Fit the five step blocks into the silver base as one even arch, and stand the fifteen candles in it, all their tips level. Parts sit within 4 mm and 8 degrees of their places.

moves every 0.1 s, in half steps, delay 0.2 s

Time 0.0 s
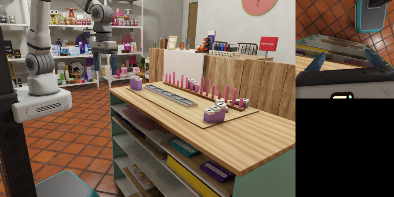C518 R452541470500600499425500566110e380441511

hold
B500500498
B500500491
B500500481
B500500468
R499500498 B500500455
B500500443
B500500433
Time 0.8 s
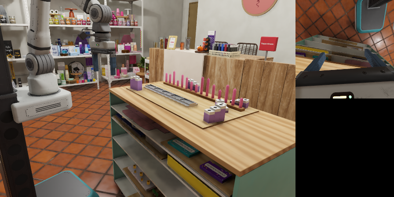C518 R451541468500600499427500568110e379441510

B500500422
R501500498 B500501411
B500501402
B501501395
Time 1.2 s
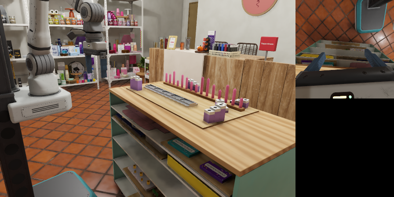C518 R445540455500600499435500576110e379441506

B500501388
R500500500500502500500 B500502382
B500502378
R498500499 B501501376
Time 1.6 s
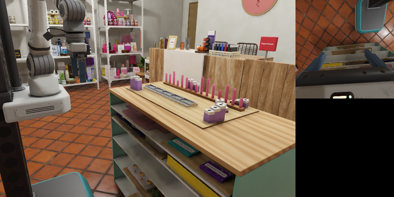C518 R429541433499600500455500589110e376441497

B500503379
B499505380
B502502384
B502503387
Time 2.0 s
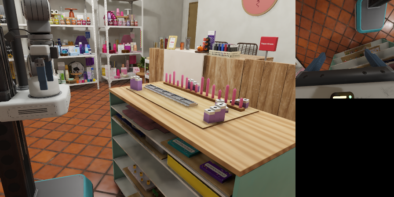C518 R410541416499600500476500597110e372441491

B498509401
R488490513 B499505411
B500503416
B498507424
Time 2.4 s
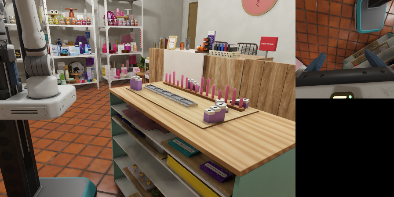C518 R380540404500600499504501600110e366441484

B499507431
R498496506 B501504439
B500506448
R501500502500498500500 B498508458
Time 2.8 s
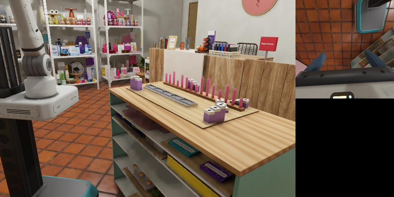C518 R362540399500600499520501598110e361441481

B499506471
B501506481
B505507487
R501498502 B512507483
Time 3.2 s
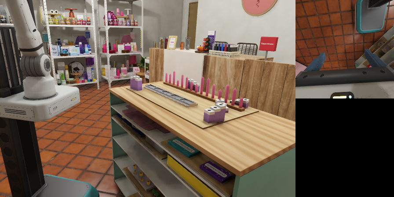C518 R353541397500600500527500596110e359441480

B520507475
R505502497 B528506464
R502500501 B535505451
B542503437
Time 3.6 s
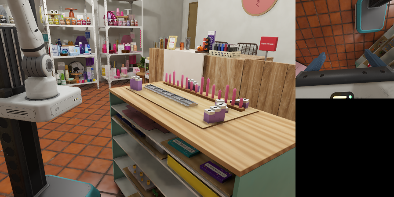C518 R358541396500600500527500596110e363441479

R499500498 B548501426
B553500419
B556498414
B559497412
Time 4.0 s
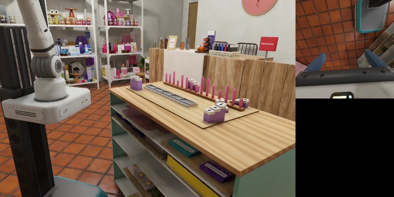C518 R367541389500600500534500594110e380441471

B560495411
B560494413
B558494418
B555492424
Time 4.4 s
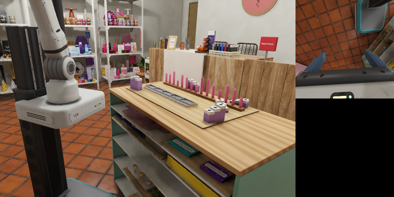C518 R372541381500600500547500588110e397441460

B550492431
B543492442
B536491454
B529490468
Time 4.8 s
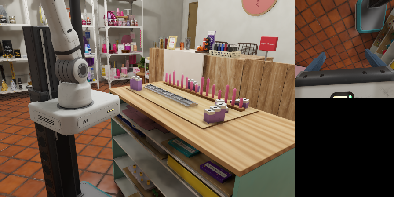C518 R374541374499600500559500581110e407441451

R501502498 B521490484
R502500501 B513490497
B505490506
B500490514
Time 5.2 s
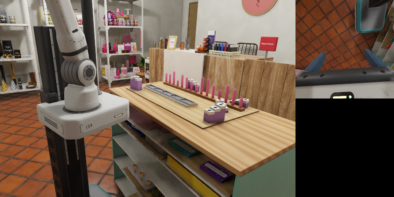C518 R372541371500600500568500574110e414441443

B498490523
R500500500 B497490534
R502500499 B496490547
B496490560
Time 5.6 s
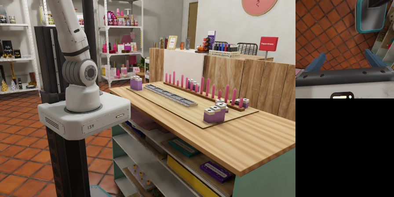C518 R375541370500600500566500575110e416441442

R502500501 B496490572
B496490584
R502500499 B495489593
B495489600
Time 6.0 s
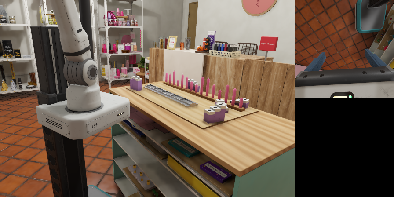C518 R387541366500600500557500582110e419441443

B495490607
B494488611
R498500499500498500500 B494488610
B496491607
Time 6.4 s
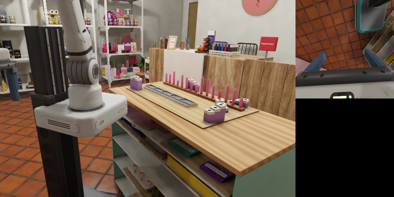C518 R414540363499600500536500593110e426441445

B497490606
B496489606
B499493595
B501494588
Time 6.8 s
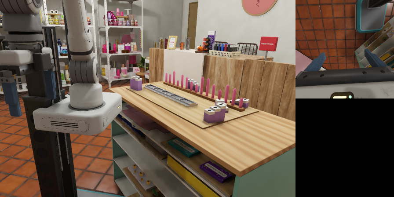C518 R435540365499600499515501599110e430441448

B497489573
R487504488 B498490557
B499493543
B500492533
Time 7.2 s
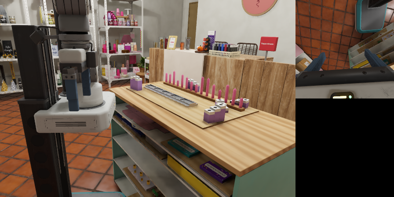C518 R458541371500600500493500600110e435441453

R497502495500502500500 B502491521
R495502495 B504492516
B506491524
B509491539
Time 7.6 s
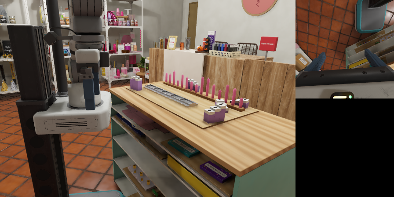C518 R463541375500600500487500599110e435441454

R501500498 B512492558
R504500501 B515492578
B517492595
B519492607
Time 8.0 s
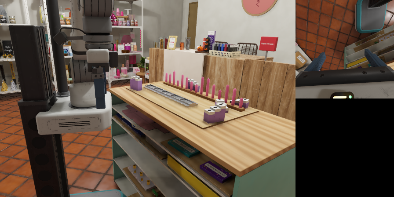C518 R473540380500600500481500598110e440441457

R502500501 B519492616
R503500503500498500500 B518492618
R502500501 B515491613
B514493599
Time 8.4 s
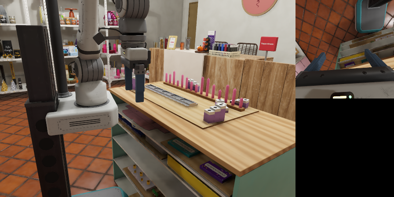C518 R491541391500600499467500594110e447441462

B511493581
R499500502 B506492560
R496502493
R497500497500502500500
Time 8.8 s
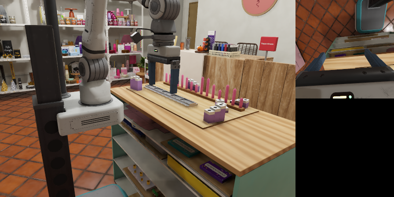C518 R511540409500600499449500586110e454441469

hold
R499500498
hold
hold
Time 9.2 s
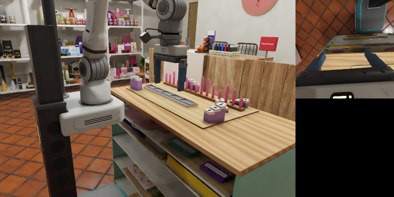C518 R515541413500600499445500583110e455441470

hold
hold
hold
hold
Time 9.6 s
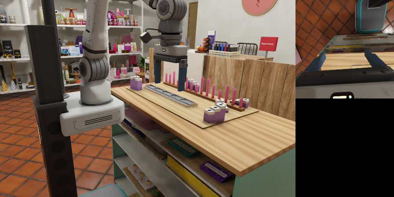C518 R515541413500600499445500583110e455441471

R516508517500502500460 B500500500
R536516535500504500460
R557526555500506500460
R569530565500506500460
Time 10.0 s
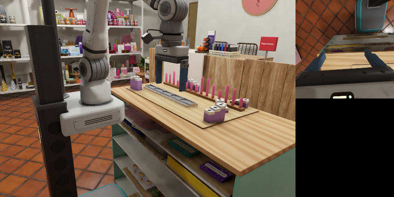C518 R518542416500600499446500584108e457441471

R575534573501508498464
R577534575502508499500
R577534575502508499500
R577534573502508501500
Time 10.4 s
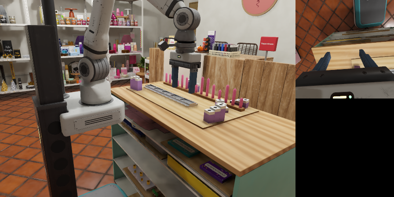C518 R533549430500600499450500587071e465443472

R577534575500508500500
R577534575501508498500
R577534575501508498500
R577534573501508498500
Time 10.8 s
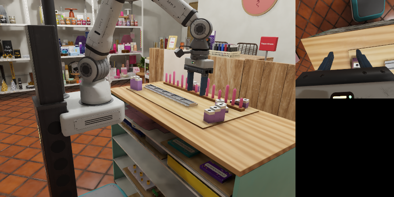C518 R547555444499600499454500589062e473446473

R577536573500508500500
R577536573502508501500
R573536572502508499500
R569538567501506498500
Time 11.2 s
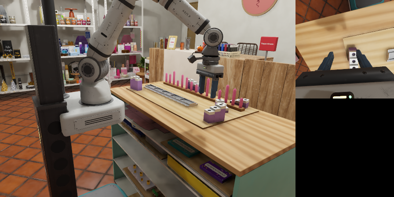C518 R565563461499600500460500592062e490454477

R552536552501506498500
R534532534
R517518515
hold
